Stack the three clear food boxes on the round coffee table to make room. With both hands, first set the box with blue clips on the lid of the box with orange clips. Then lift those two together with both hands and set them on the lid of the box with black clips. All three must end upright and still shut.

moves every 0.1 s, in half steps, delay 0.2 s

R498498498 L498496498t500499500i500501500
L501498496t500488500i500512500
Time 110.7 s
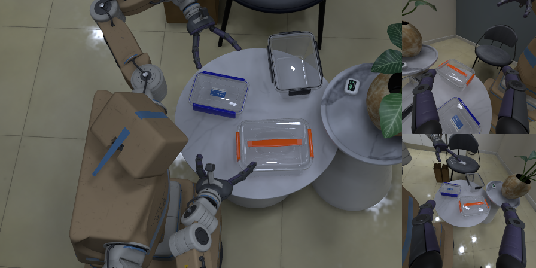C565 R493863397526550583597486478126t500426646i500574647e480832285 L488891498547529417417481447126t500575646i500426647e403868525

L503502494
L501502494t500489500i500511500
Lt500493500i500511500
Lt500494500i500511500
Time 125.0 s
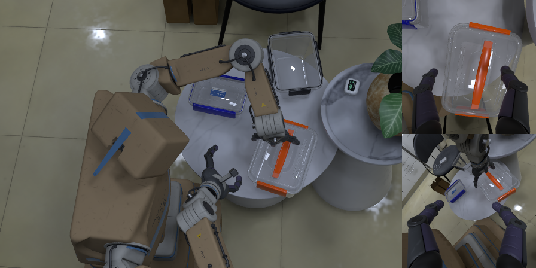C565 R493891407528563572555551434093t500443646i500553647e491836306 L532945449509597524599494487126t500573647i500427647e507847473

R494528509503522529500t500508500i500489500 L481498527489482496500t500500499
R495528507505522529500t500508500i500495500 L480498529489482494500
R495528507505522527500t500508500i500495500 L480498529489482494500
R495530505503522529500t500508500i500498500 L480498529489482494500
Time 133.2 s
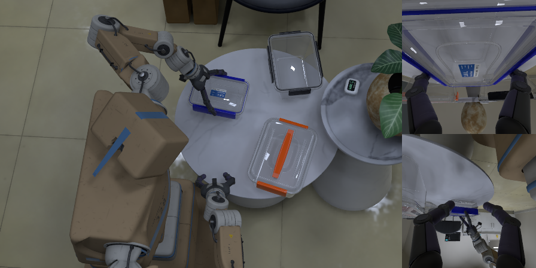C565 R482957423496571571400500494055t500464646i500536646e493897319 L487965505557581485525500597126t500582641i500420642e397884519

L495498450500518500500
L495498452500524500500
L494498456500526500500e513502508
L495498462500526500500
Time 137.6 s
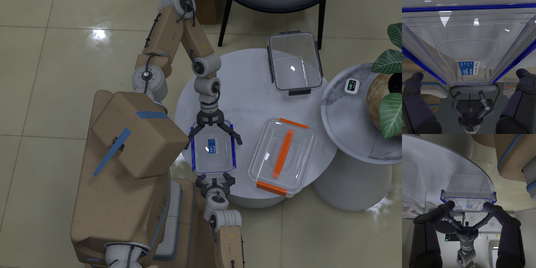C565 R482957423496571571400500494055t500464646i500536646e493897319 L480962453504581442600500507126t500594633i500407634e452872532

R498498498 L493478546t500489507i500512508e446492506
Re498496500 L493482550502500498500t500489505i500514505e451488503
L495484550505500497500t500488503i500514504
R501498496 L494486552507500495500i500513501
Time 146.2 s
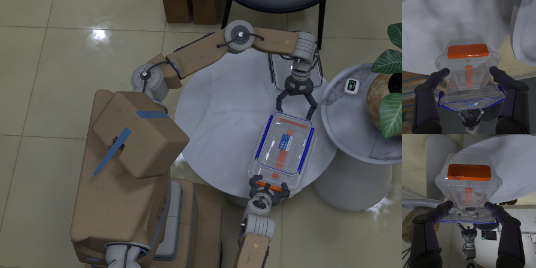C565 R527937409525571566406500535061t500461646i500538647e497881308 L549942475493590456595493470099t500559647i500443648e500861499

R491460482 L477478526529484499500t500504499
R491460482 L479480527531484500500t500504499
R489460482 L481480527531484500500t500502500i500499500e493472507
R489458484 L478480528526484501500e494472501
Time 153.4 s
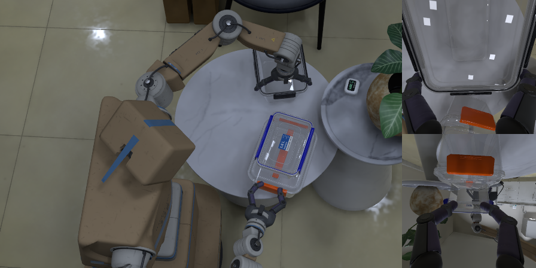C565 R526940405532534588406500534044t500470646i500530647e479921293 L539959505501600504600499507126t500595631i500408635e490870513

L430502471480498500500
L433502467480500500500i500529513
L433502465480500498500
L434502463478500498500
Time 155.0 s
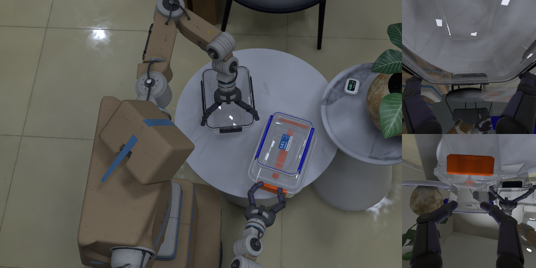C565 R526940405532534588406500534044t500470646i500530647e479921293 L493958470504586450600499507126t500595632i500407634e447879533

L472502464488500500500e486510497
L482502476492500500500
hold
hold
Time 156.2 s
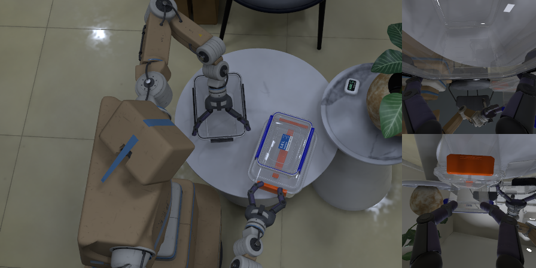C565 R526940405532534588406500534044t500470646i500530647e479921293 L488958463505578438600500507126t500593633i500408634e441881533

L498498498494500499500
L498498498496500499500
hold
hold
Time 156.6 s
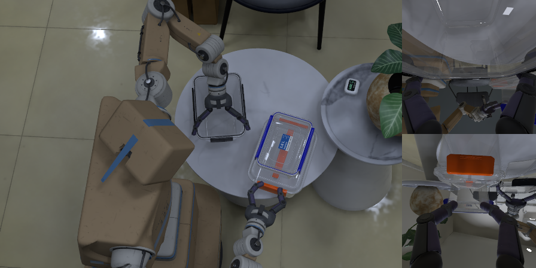C565 R526940405532534588406500534044t500470646i500530647e479921293 L488957463505576435600500507126t500593633i500407634e440881533

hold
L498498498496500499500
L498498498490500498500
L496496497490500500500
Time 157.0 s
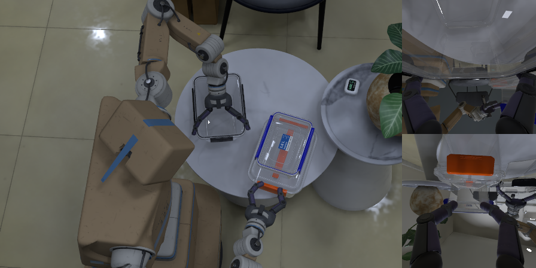C565 R526940405532534588406500534044t500470646i500530647e479921293 L488957463505576435600500507126t500593633i500407634e440881533

L496498497492500500500t500484508i500521510
L498498498494500499500t500495503i500507504
Lt500501499i500499500
Lt500504497i500497498
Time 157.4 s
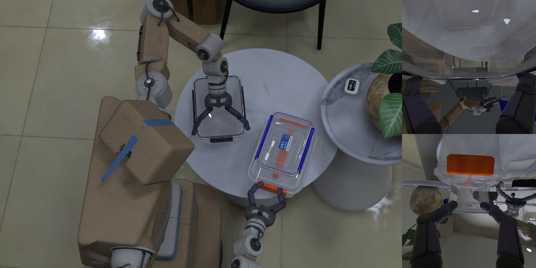C565 R526940405532534588406500534044t500470646i500530647e479921293 L488957463505571430600500507126t500593633i500407634e438881533

Lt500505495i500494497
Lt500507495i500492495
Lt500505496i500492495
Li500497498
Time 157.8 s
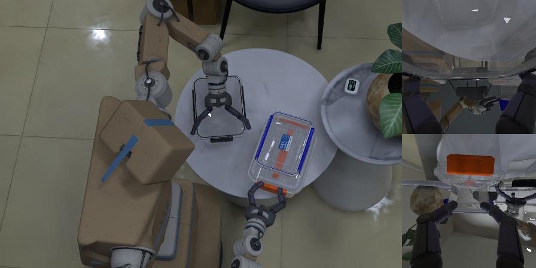C565 R526940405532534588406500534044t500470646i500530647e479921293 L488957463505571429600500507126t500598628i500401631e438881533

L498494498502500500500
L498482498508500501500
L500470500514500501500
L508464510512500500500
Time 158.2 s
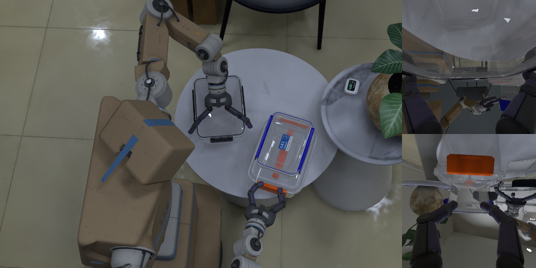C565 R526940405532534588406500534044t500470646i500530647e479921293 L488956463505572431600500507126t500601626i500397629e438881533

L518466522506502499500t500494505i500507504
L527472528502504498500t500488510i500514508
L533478531500506498500t500488510
L537482531503506496500t500489509i500512508
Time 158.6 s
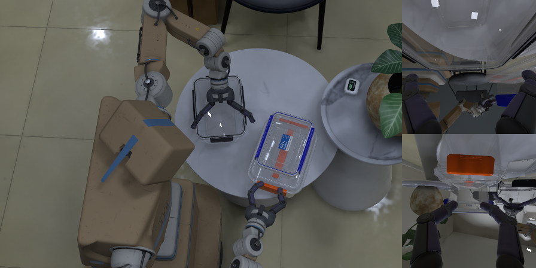C565 R526940405532534588406500534044t500470646i500530647e479921293 L491950467505576435600499506126t500596631i500404632e439881533

L537484529503506496500t500489508i500512508
L540484528503506496500t500489508i500511508
L540484526505506497500t500489507i500512507
L545484523505506497500t500489504i500511505
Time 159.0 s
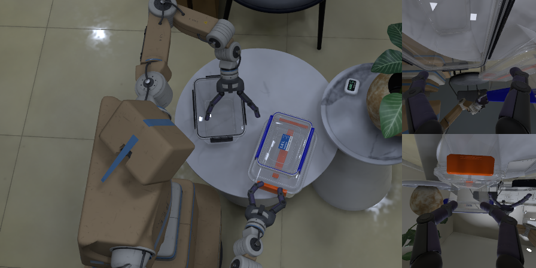C565 R526940405532534588406500534044t500470646i500530647e479921293 L500947474503577436600497501126t500582642i500418642e445879533

L545488521505508497500t500490502i500512503
R498498498500502500500 L545490519507510495500i500510501
L546492515507510495500i500513501
L549492509507510495500t500497500i500512500
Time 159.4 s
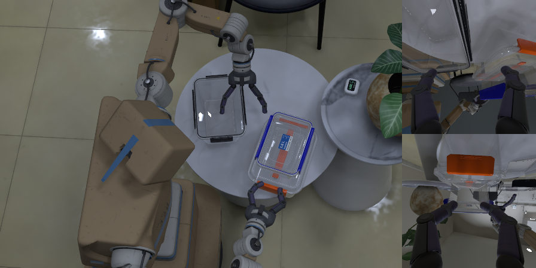C565 R526940405533534588406500535044t500470646i500530647e479921293 L510944479502579439600494495121t500569646i500431647e455877532

L551494508509510496500t500491500i500512500
L552496504509510496500t500490500i500511500e563476477
L549498499509510496500t500491500i500512500e562476475
L549498497511510496500t500493500i500512500e563484469
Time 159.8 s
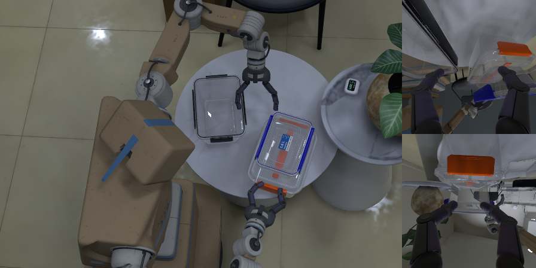C565 R526940405533534588406500535044t500470646i500530647e479922293 L521944481499582443599492487099t500561646i500445647e468873528

L548502495511512496500t500493500i500512500
L551502491509512496500t500493500i500512500
L551502491509510498500t500492500i500512500
L549502489509508498500t500491500i500511500
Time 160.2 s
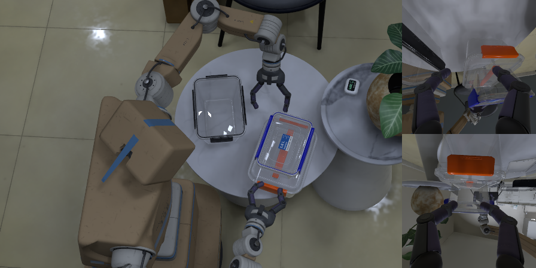C565 R526940405533534588406500535044t500470646i500530647e479922293 L532945480496586449597491478077t500552646i500459647e481870521

L549502487509508498500t500491500i500505500
L549504487509510498500t500491500i500504500
L547504488508508500500t500491500
L541502489506506499500t500489500i500502500
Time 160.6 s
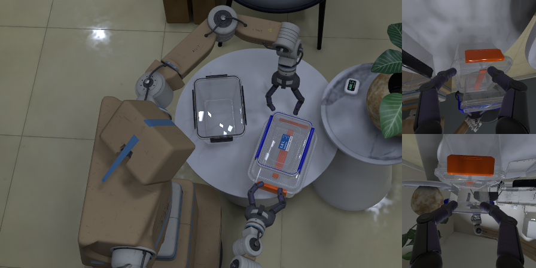C565 R526940405533534588406500535044t500470646i500530647e479922293 L543946478494589454595491470057t500542646i500468647e494868509

L532500490504504499500t500495499i500510498
R498496500 L518498493t500496500i500501500
L507496497502500498500t500494499i500508499
Lt500497500i500496501
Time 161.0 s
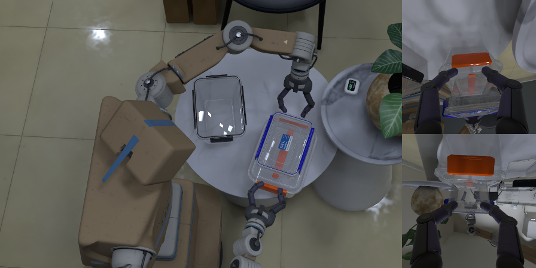C565 R526940405533534588406500535044t500470646i500530647e479922293 L550947476492590457594492467044t500533646i500473646e501868500

L496496497
hold
R498500498 L496500497
R498514500 L496514499
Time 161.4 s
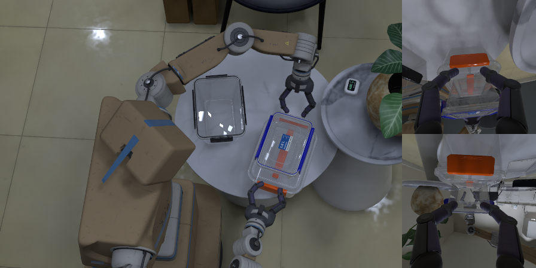C565 R526940405533534588406500535044t500470646i500530647e479922293 L551947476492590457594492467042t500530646i500472647e502868498

R498532500 L494532499
R498550500 L494552499
R498566500502498500500 L494566499
R498572498 L496572499
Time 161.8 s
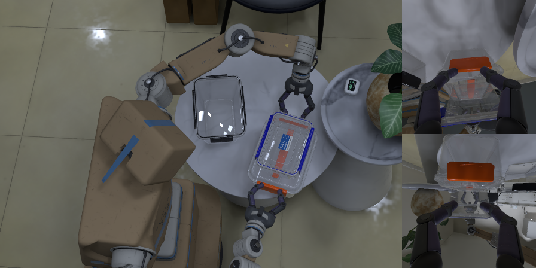C565 R526945405533534588406500535044t500470646i500530647e478923293 L551952476492590457594492467043t500530646i500470647e502870498

R498572498 L498570498
R498568500 L498566498
R498558502 L496558497
R500542508 L492544486
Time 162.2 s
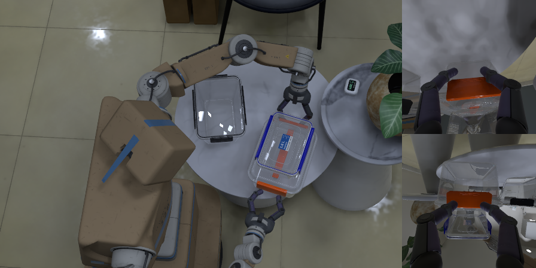C565 R526962405532534589406500534044t500470646i500530647e473930297 L551970476492590457594493467043t500530646i500470647e504882495

R505528517 L490526478
R508512524 L487510471
R508504524 L487502471
R508498522 L487498473
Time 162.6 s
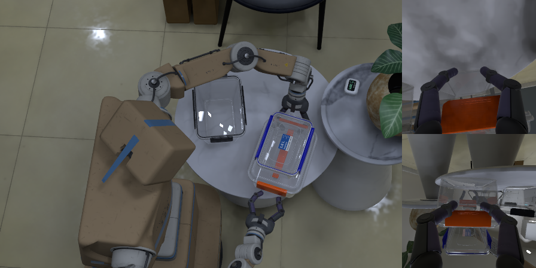C565 R527970409532533589406499534044t500470646i500530647e472932302 L549978472492590457594492467043t500530646i500470647e504887495

R505498517 L488498477
R502498511 L492498486
hold
Ri500501501
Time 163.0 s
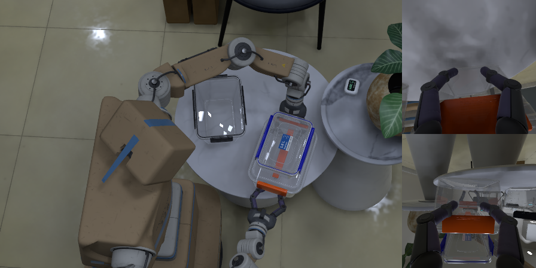C565 R529970412532534588406500534043t500470646i500529646e474932305 L548978469493590458594492468043t500531646i500471646e502887497

hold
Ri500502501
Rt500499501 L495500485i500498500
Ri500502502 L495502485
Li500498501
Ri500503502 Li500498501
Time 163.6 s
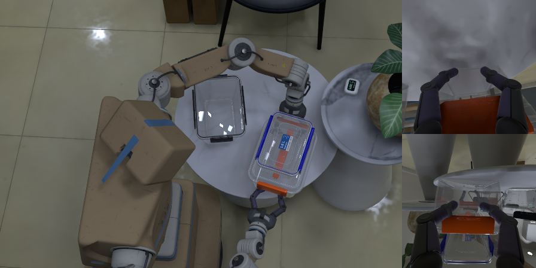C565 R529971411532534588406500534043t500470646i500529646e474932305 L548979469493590458594492468043t500531646i500471646e502887497

hold
Li500498501
Ri500504502
R500492508 L496498489
R498492502i500505502 L499496496498502500500
R498494500 L502494500494502501500t500500501
L506488503485502505500i500498501
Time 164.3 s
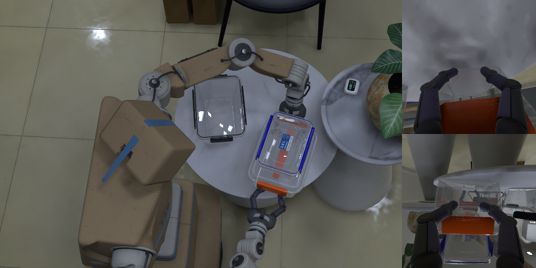C565 R528970411532534588406500534043t500470646i500529647e474932305 L548979469493590458594492467044t500530646i500470646e503887496

L507482503478502506500
Ri500501500 L508480500481502505500
R498496502 L503482496485502503500t500500499i500501499
R501496506i500499499 L496488489491500502500i500502499
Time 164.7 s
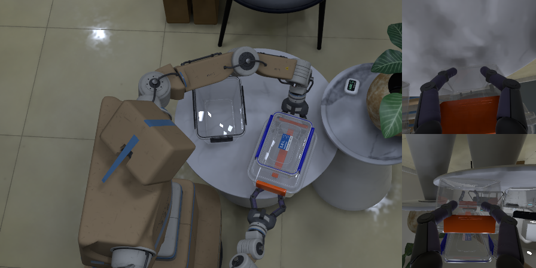C565 R528970411532534588406500534047t500469646i500532648e473932305 L549977470489584447594492467046t500531647i500468647e506891488

R500496508t500501500 L493492484
R500494508 L493494484i500502500
Li500501500
Ri500499500 Lt500497499i500506499
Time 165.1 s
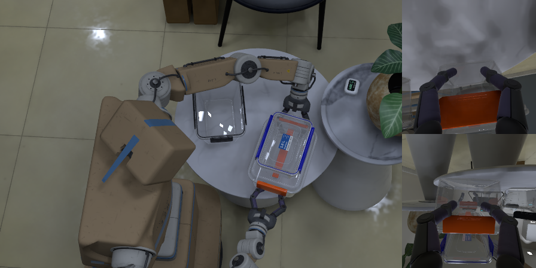C565 R529971411532534588406500535046t500468646i500531646e474932305 L550976469488582444594491467046t500531646i500468646e506891488

Rt500502499 Lt500493499i500511498
R500492510 L492492486t500492499i500512498
R500484510t500503499i500498500 L492484486t500494499
R500476510t500506499i500492499 L492478486t500498500i500503500
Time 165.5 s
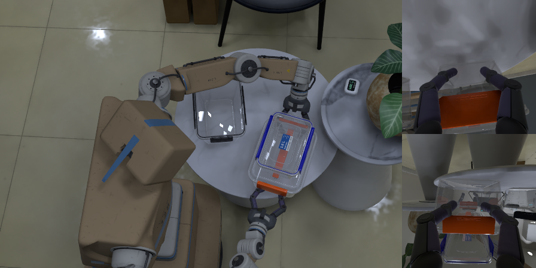C565 R529970411532534588406500535045t500469646i500531646e474932305 L550976469488582444594492467039t500528645i500473646e506891488

R500474510t500509499i500487498 L493474484t500501500i500499500
R500478508t500509499i500486498 L494478487t500502501i500497501
Rt500504500i500492499 L494486487t500503501i500496501
Rt500499501i500500501 Lt500504501i500497501
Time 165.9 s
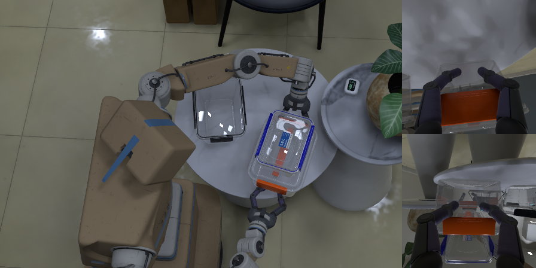C565 R529967412533534588406500535032t500475644i500523645e474931304 L550972469488582444594492468031t500525645i500477645e506888490

Rt500496502i500505502 Li500498501
Rt500495502i500507502
R499498508t500494502i500509503 L494496489t500503501i500497501
R499504508t500494502 L494502487
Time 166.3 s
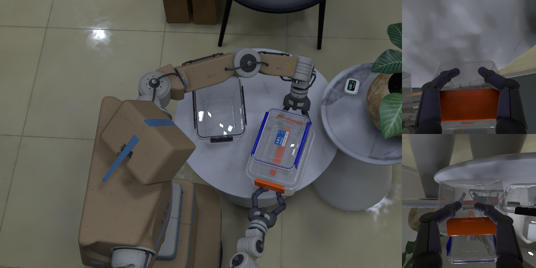C565 R529966412533534588406500535024t500478644i500518644e474931304 L550972469488582444594492467036t500526645i500474646e506888490

R498508510i500509502 L494508487t500503501
R498508510t500495501 L494510487
R498508510i500508502 L494510487
R500506508t500496501i500506502 L494506487t500502500
